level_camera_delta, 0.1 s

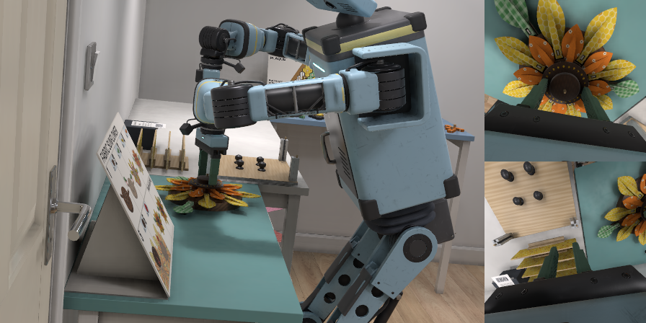R -62 385 2326, 0 100 0, 7 0 -100, 28. L -36 520 2034, 0 100 1, -41 -1 91, 66. Base. Camera 587, 2 22 97, 99 -11 0

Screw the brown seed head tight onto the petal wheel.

R500500500 L500500500500442500500 B500500500
